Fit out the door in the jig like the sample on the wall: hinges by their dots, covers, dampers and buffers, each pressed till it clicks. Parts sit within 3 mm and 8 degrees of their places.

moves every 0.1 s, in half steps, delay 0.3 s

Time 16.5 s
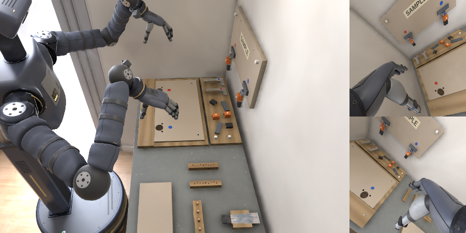C546 R483671417500600500598500518096t515488623i521606624m504606625r487607622l472604602e444656340 L478660527500600500402500482096t515512623i521394624m504394625r487393622l472396602e414672556

hold
Lm500502500
Li498500500m500519499r500511501l500502501
Li496500500m500544485r500542494l502524507
Li495500500m502555462r502563467l506554496
Lm502541456r503551448l507561468
Li498500500m502518469l505539455
Ll501511465
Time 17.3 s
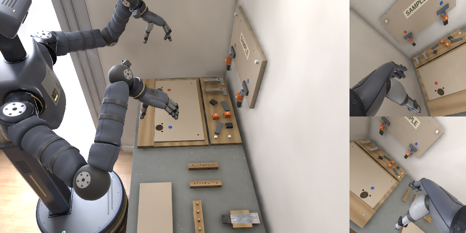C546 R483671417500600500598500518096t515488623i521606624m504606625r487607622l472604602e444656340 L478660527500600500402500482086t515512623i518395624m504428617r487423620l473411608e414672556

Lm500501494l500499484
Lm500500495r500499495l500499494
R500496500 L500496500
R500488500e500488500 L500488500e500488500
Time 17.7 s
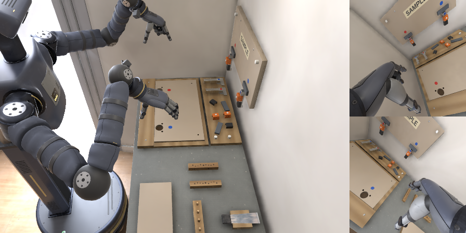C546 R483671417500600500598500518096t515488623i521606624m504606625r487607622l472604602e444656340 L478660527500600500402500482072t515512623i516395624m506457578r490461571l478462564e414672556

R500478500e500476500 L500478500e500478500
R500466500e500466500 L499466498e500468500
R497458499e501462502 L497458499e502460499
R498448501e502456503 L500448500e503452498
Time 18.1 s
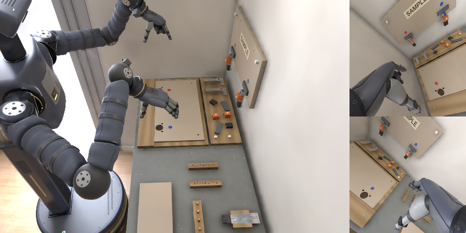C546 R483669417500600500598500518096t515488623i521606624m504606625r487607622l472604602e444655341 L478658527500600500402500482072t515512623i515394624m506457574r490460566l478461560e415671556

R500450500e501454502 L500450500e502452499
R500452500e500452500 L500454500e500454500
R499454498e499454498 L498454501e500454500
R500454500e500454500 L498454501e500454500
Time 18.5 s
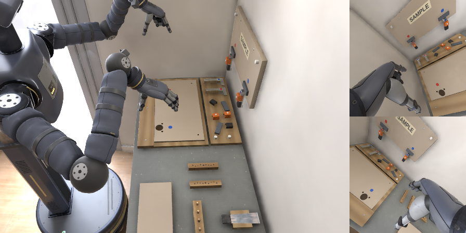C546 R483659417500600500598500518096t515488623i521606624m504606625r487607622l472604602e444647341 L478648527500600500402500482072t515512623i515394624m506457574r490460566l478461560e415662556

R500456500e500456500 L500456500e498456501
R500458500e500456500 L500458500e498456501
R500456500e499456498 L500456500e500456500
R500456500e500456500 L500456500e500456500
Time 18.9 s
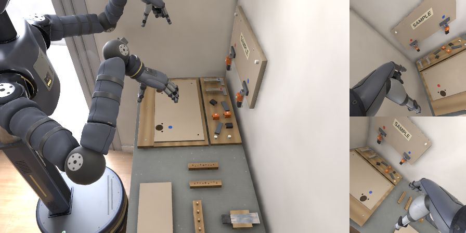C546 R483648417500600500598500518096t515488623i521606624m504606625r487607622l472604602e444634341 L478637527500600500402500482072t515512623i515394624m506457574r490460566l478461560e415650556

R498456501e500456500 L500456500e500456500
R498456501e500456500 L500454500e500456500
R500454500e500454500 L500454500e500454500
R500454500e500454500 L499456498e500456500
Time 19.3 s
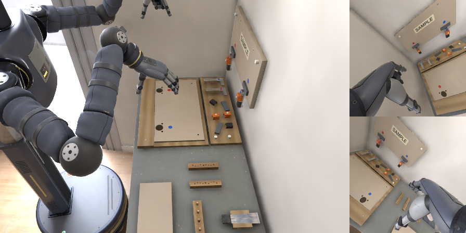C546 R483639417500600500598500518096t515488623i521606624m504606625r487607622l472604602e444625341 L478628527500600500402500482072t515512623i515394624m506457574r490460566l478461560e415640556

R500458500e499458498 L497458499e498458501
R499456498e500456500 L498456501e500456500
R499456498e500456500 L500456500e500456500
R500462500e499460498 L500462500e498460501
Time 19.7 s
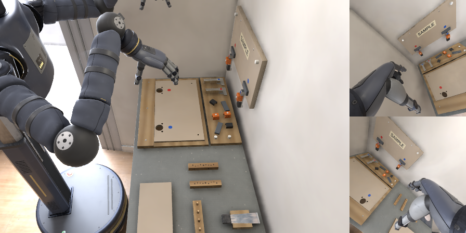C546 R483630418500600500598500518096t515488623i521606624m504606625r487607622l472604602e444617341 L478619527500600500402500482072t515512623i515394624m506457574r490460566l478461560e415633556

R500474500e498466497 L500474500e494470501
R500486500e498480497 L500486500e497482499
hold
hold
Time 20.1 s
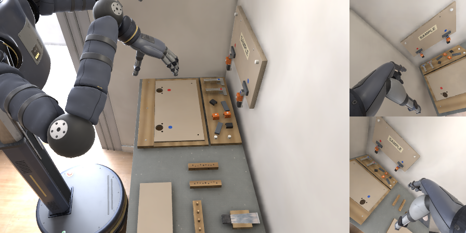C546 R483622417500600500598500518096t515488623i521606624m504606625r487607622l472604602e444608341 L478611527500600500402500482072t515512623i515394624m506457574r490460566l478461560e415624556

hold
hold
hold
B500500498
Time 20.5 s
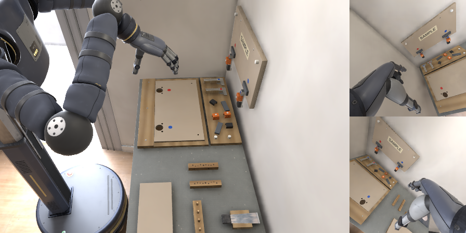C546 R483621417500600500598500518096t515488623i521606624m504606625r487607622l472604602e444606340 L478610527500600500402500482072t515512623i515394624m506457574r490460566l478461560e415622556

B502500491
B505500480
R501500497 B507500469
L506500494 B509500459
R503500493 B512499449
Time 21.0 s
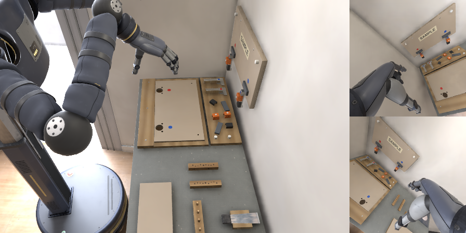C546 R483621416500600500599500516096t515488623i521606624m504606625r487607622l472604602e442606338 L480610525500600500401500483072t515512623i515394624m506457574r490460566l478461560e418622555

B514499440
B515499434
R499500498 L501500497 B517499429
B518499424
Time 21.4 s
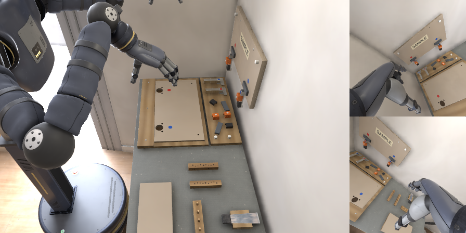C546 R483621399500600500600500503096t515488623i521606624m504606625r487607622l472604602e431606326 L494610507500600500400500497072t515512623i515394624m506457574r490460566l478461560e439622544

B518499421
B518499419
B519499419
B519499421
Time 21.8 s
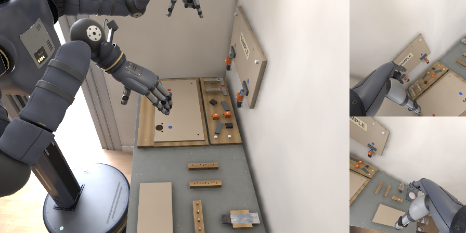C546 R478621372500600500598500482096t515488623i521606624m504606625r487607622l472604602e410606312 L512610476500600500402500518072t515512623i515394624m506457574r490460566l478461560e467622522

B518499424
B516499428
B515499435
B513499443
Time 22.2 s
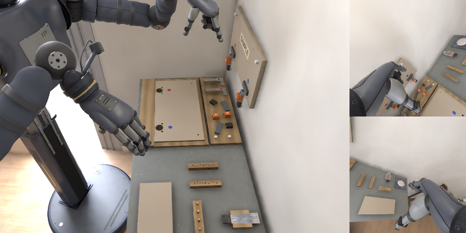C546 R467621347500600500592500462096t515488623i521606624m504606625r487607622l472604602e392606304 L523610442500600500408500538072t515512623i515394624m506457574r490460566l478461560e485622501

B512499451
L500498504 B509499460
B507499471
R502498503 B504500483
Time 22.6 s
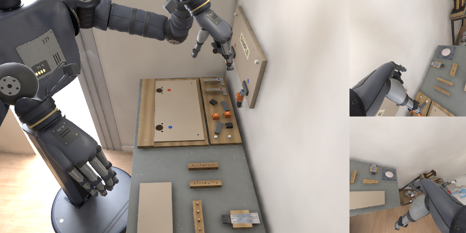C546 R453621327500600500583500444096t515488623i521606624m504606625r487607622l472604602e371606299 L526610408500600500417500555072t515512623i515394624m506457574r490460566l478461560e501622474

R503498505 L500500507
L500500507
hold
hold
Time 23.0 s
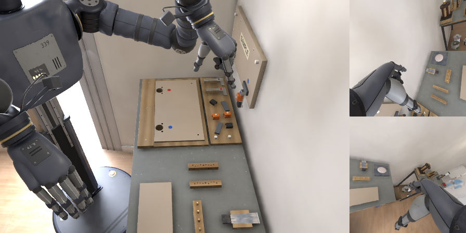C546 R445621318500600500577500437096t515488623i521606624m504606625r487607622l472604602e361606298 L525610392500600500422500563072t515512623i515394624m506457574r490460566l478461560e506622460

hold
hold
hold
L500504500
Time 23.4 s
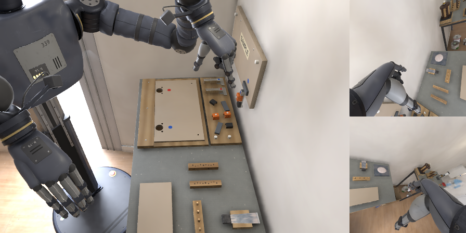C546 R445621319500600500577500437096t515488623i521606624m504606625r487607622l472604602e361606298 L525610394500600500422500563072t515512623i515394624m506457574r490460566l478461560e506622461

L500508500497502502500
L499516498495502503500e493522500
L498524497493504504500e489534497
L496530493492504505500e485542495
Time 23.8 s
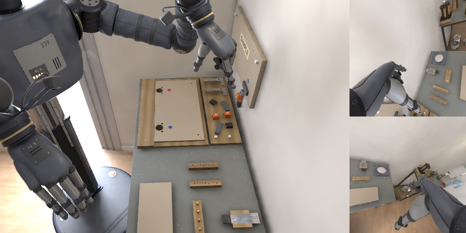C546 R445621318500600500577500437096t515488623i521606624m504606625r487607622l472604602e361606298 L525610393500600500422500563072t515512623i515394624m506457574r490460566l478461560e506622461

L499536494490504506500e481548500
L499542498488504507500e477554505
L499550503488502507500e472562508
L500556507486500509500e466568510
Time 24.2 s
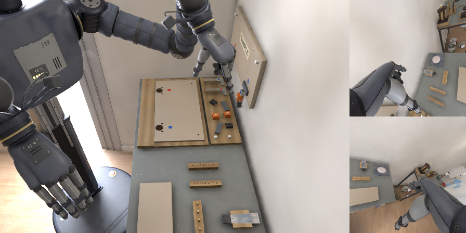C546 R445621318500600500577500437096t515488623i521606624m504606625r487607622l472604602e361606298 L524616392496600494424501565072t515512623i515394624m506457574r490460566l478461560e503631461

L502560511485498510500e458572512
L504566518485496510500e450574517
L505572527485492510500e441576523
L506578539485488510500e434576527
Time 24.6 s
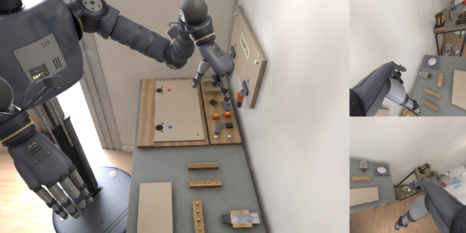C546 R445621318500600500577500437096t515488623i521606624m504606625r487607622l472604602e361606298 L524627392490598484425503566072t515512623i515394624m506457574r490460566l478461560e496645463

L506580551486486509500e428574531
L508584561490482506500e419568537
L506588574493478507500e412562541
L502590586496476505500e408556546
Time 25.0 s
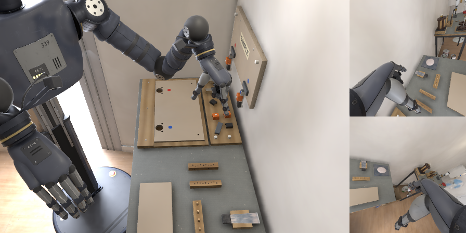C546 R445621318500600500577500437096t515488623i521606624m504606625r487607622l472604602e361606298 L525642398485595472420505560072t515512623i515394624m506457574r490460566l478461560e482662468

L498592598500474504500e405550548
L495590609504472502500e402540550
L490584620507472503500e401528553
L483578627510472501500e401518553
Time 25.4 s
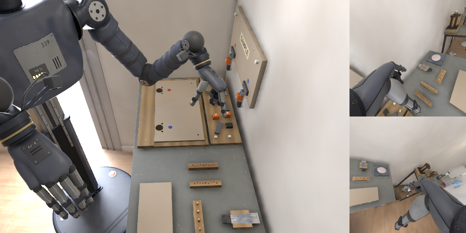C546 R445621318500600500577500437096t515488623i521606624m504606625r487607622l472604602e361606298 L527659412485593465413504548072t515512623i515394624m506457574r490460566l478461560e467671475

L476570631516474499500e403510552
L471562634519474500500e406502550
L467550632521476499500e411496546
L464540627522478498500
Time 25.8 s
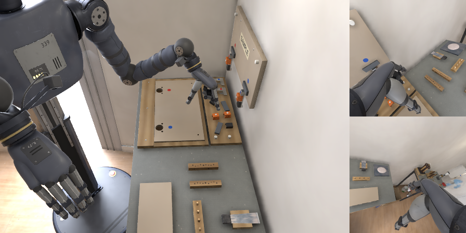C546 R445621318500600500577500437096t515488623i521606624m504606625r487607622l472604602e361606298 L524679441492594467404501527072t515512623i515394624m506457574r490460566l478461560e441678489

L461530619522480498500
L463520611521482499500
L465514598521486499500
L468508584519488500500
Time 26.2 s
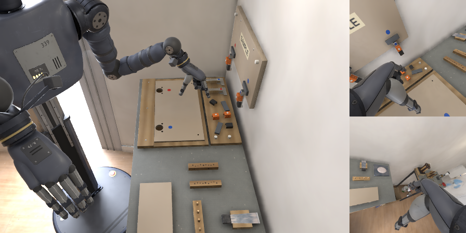C546 R445621318500600500577500437096t515488623i521606624m504606625r487607622l472604602e361606298 L518688466497598479401499512072t515512623i515394624m506457574r490460566l478461560e427677496

L473504569516490499500
L479500553513492499500
L485498536509496499500
L492500517506498501500
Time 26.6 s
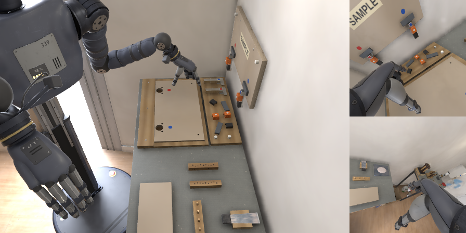C546 R445621318500600500577500437096t515488623i521606624m504606625r487607622l472604602e361606298 L510692490499600494400499499072t515512623i515394624m506457574r490460566l478461560e412673503

L497500507
hold
hold
hold
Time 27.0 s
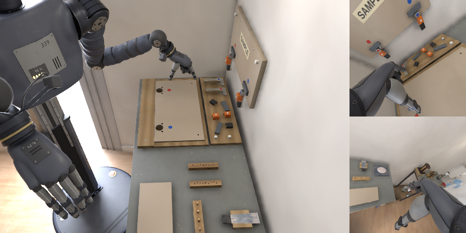C546 R445621318500600500577500437096t515488623i521606624m504606625r487607622l472604602e361606298 L507692497500600500400500496072t515512623i515394624m506457574r490460566l478461560e409671505

L520508506e516490525
L546516516t500488503i500512503m500500499r500500499l501500498e535484544
L571526526t500497501i500503501m500500501l500500499e556490536
L587534533t500482504i500517504m500500499r500500499l500500499
L598538535t500504499i500495499m500500501r500500501l500500501
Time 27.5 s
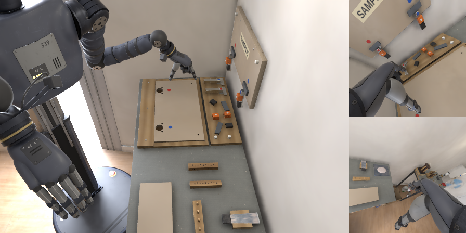C546 R445621318500600500577500437096t515488623i521606624m504606625r487607622l472604602e361606298 L510693498500600500400500496071t515512623i515395624m506457574r490460566l478461560e413670510

L599538534r500500501
L598536535
L592538534501500497500
L574544527
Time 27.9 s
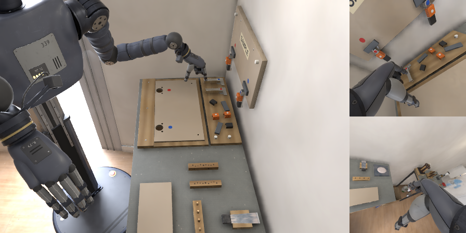C546 R445621318500600500577500437096t515488623i521606624m504606625r487607622l472604602e361606298 L529700505499600500400499496058t515503626i515403626m506457574r490460566l479461560e430669512

L549550519
L524550508
L506542501
L499524498
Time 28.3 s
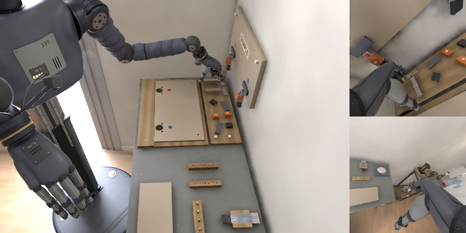C546 R445621318500600500577500437096t515488623i521606624m504606625r487607622l472604602e361606298 L546709511499600500400499496067t515510624i515398625m506457575r490460566l479461560e444668512

hold
L500500500
hold
L498502501
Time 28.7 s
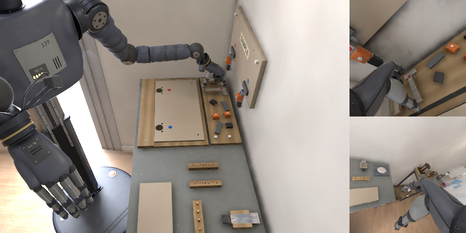C546 R445621318500600500577500437096t515488623i521606624m504606625r487607622l472604602e361606298 L548716512500600500400500496067t515510624i515398625m506457575r490460566l479461560e444668510

L500512500
L500524500
L500528500
L500526500
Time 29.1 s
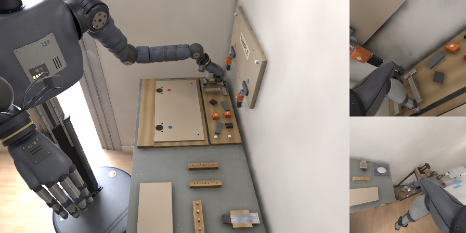C546 R445621318500600500577500437096t515488623i521606624m504606625r487607622l472604602e361606298 L548716512500600500400500496067t515510624i515398625m506457575r490460566l479461560e444668510

L500514500
hold
L500500500
hold
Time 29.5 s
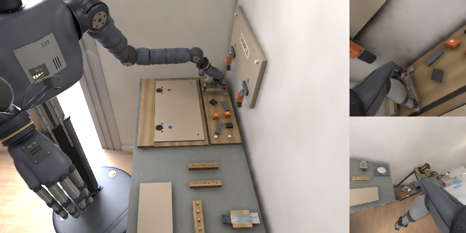C546 R445621318500600500577500437096t515488623i521606624m504606625r487607622l472604602e361606298 L548722512500600500400500496067t515510624i515398625m506457575r490460566l479461560e444669509

Lt500494500i500504500
hold
Lt500494500
Lt500497501i500497499
Lt500489502i500504501m500500498r500500498l500499498
Lt500482503i500511502m500500497r500500497l501500497
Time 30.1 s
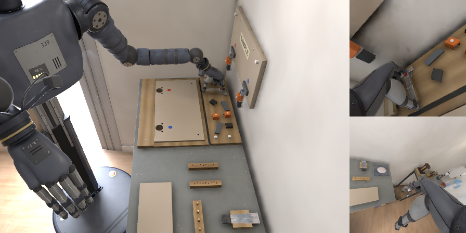C546 R445621318500600500577500437096t515488623i521606624m504606625r487607622l472604602e361606298 L548722512500600500400500496061t515506624i515403626m506457575r490460566l479461560e445669509

L500498500t500481502i500514502m500500497l501500497
L500486500i500515502m500500497r500500497l501500497
L500474500m500500497r500500497
L501468502m500500497r500500497l500500498
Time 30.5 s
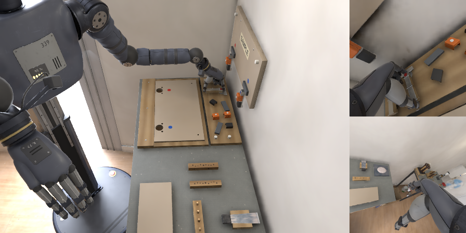C546 R445621318500600500577500437096t515488623i521606624m504606625r487607622l472604602e361606298 L548722512500600500400500496057t515502625i515404627m506457572r490460564l479461557e444669509

L500468500m500500497r500500497l500500498
L500468500
L493468500t501484501m500500497r500499497l500499498
L466474502
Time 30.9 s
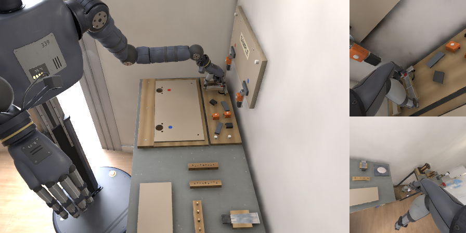C546 R445621318500600500577500437096t515488623i521606624m504606625r487607622l472604602e361606298 L548717512500600500400500496057t515502625i515404627m506457569r490460561l479461555e444669510

L434482504m500500497l500499498
L408492504r499499498
L396502504
L392506504m500499499r499499499l500499499
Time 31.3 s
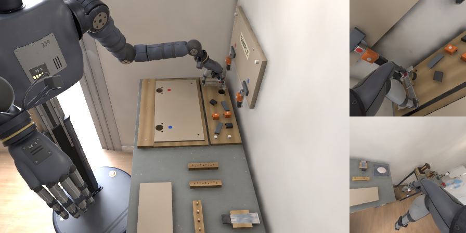C546 R445621318500600500577500437096t515488623i521606624m504606625r487607622l472604602e361606298 L542711512500600500400500496057t515502625i515404627m506456565r491459558l479460552e437668512

L394508505
L394508505
L394508505r500498499e393464510
L392508504e394454512
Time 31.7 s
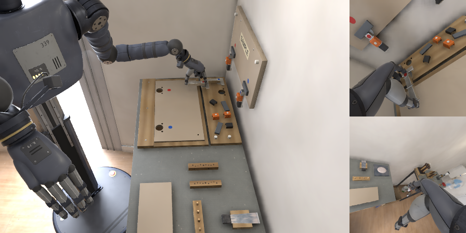C546 R445621318500600500577500437096t515488623i521606624m504606625r487607622l472604602e361606298 L519712513500600500400500496057t515502625i515404627m506456563r490458556l478459551e415668512

L392508504
L393506503
L394506505
L396508504e413422500
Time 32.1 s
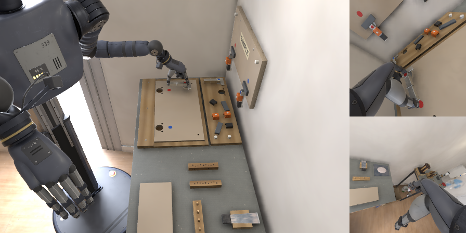C546 R445621318500600500577500437096t515488623i521606624m504606625r487607622l472604602e361606298 L496713514500600500400500496057t515502625i515404627m506456563r490457556l478458551e392660513

L403508504e428402524
L425514505e452416528
L450520503e475448520
L477514500e491474513
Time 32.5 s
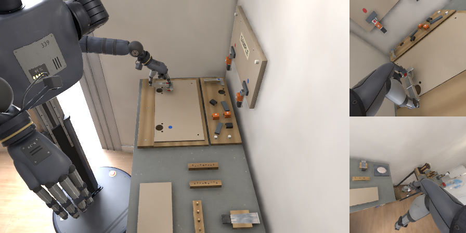C546 R445621318500600500577500437096t515488623i521606624m504606625r487607622l472604602e361606298 L477715515500600500400500496057t515502625i515404627m506456563r490457556l478458551e377650510

hold
hold
L500500500
hold
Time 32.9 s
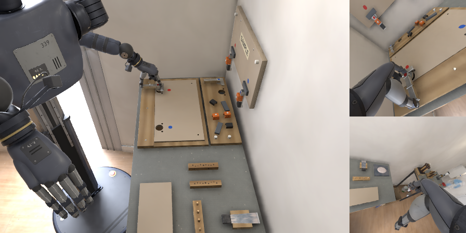C546 R445621318500600500577500437096t515488623i521606624m504606625r487607622l472604602e361606298 L467717515500600500400500496057t515502625i515404627m506456563r490457556l478458551e370637515

L498502501
L499506498e501496506
L501510497e503500505
L500514500e503504501
